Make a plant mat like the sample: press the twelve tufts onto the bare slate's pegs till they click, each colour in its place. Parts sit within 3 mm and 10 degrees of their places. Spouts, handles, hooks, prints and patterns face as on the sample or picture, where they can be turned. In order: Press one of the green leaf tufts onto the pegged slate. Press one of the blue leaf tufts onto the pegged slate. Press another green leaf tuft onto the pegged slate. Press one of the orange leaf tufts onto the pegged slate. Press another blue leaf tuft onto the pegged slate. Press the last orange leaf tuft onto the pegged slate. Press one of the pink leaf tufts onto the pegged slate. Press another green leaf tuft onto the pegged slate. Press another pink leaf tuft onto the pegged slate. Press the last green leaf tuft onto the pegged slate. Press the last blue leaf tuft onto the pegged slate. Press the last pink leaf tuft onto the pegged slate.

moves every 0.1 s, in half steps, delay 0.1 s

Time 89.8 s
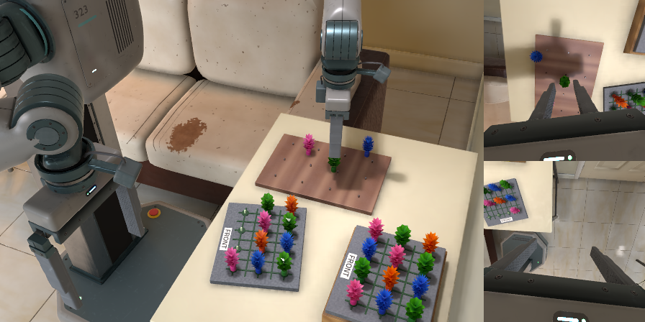C542 R443652367500600500453500412128e362608359 L539698479500600500485500401042e541611562

L498548501
L498558501
L498556501
L499540503
L499522503
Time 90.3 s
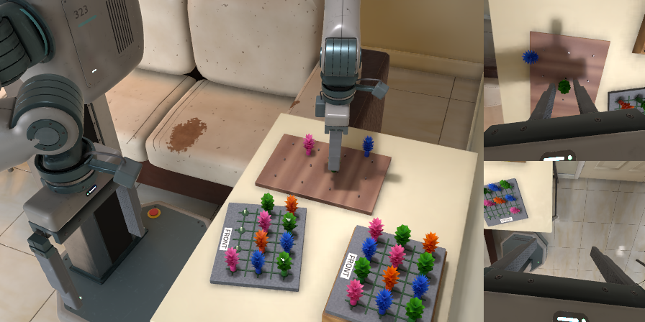C542 R443652367500600500453500412128e362608359 L539708479500600500485500401042e541617561

hold
hold
L498498501500500500460
L498498501500500500460
L498498501500500500473
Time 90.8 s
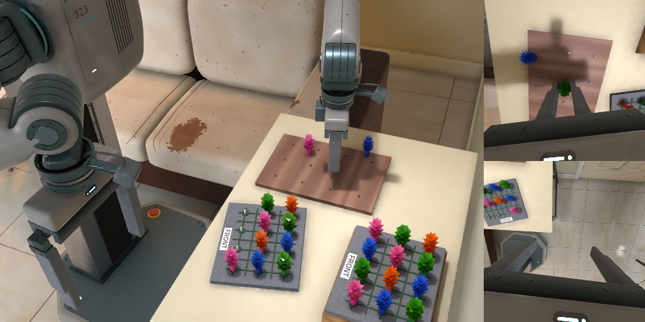C542 R443652367500600500453500412128e362608359 L539710479500600500485500401026e541618561

L499498503
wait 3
L499482503
L499464503
L498430501
L492406495
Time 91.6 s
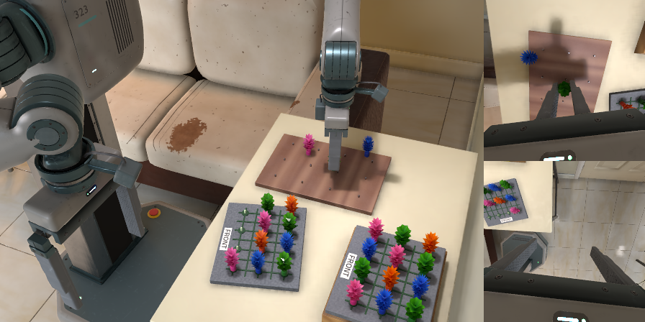C542 R443652367500600500453500412128e362608359 L539708479500600500485500401026e541617561

L471402473
L445416447e492454446
L420448422e487468411
L409474408e483482397
L404494404e477494389
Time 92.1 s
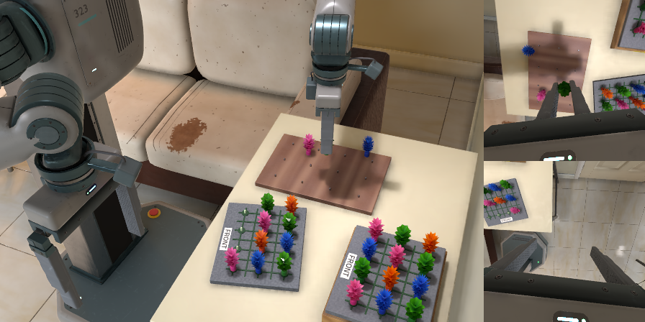C542 R443652367500600500453500412128e362608359 L532691471500600500485500401026e540607555

L405498401
L403498403
L400498402
L400498402
L402498401
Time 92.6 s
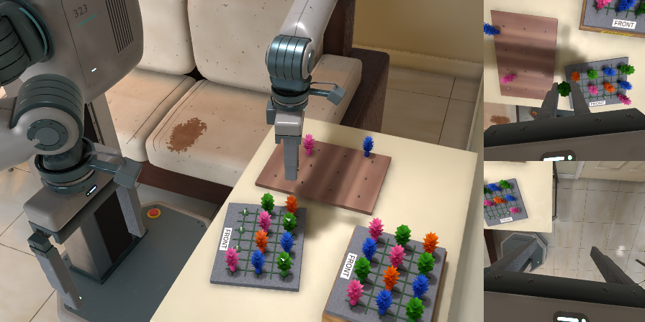C542 R443652367500600500453500412128e362608359 L512690451500600501486501401026e533607531

L403498403
L407500405
L416504416
L430510430
L451514453
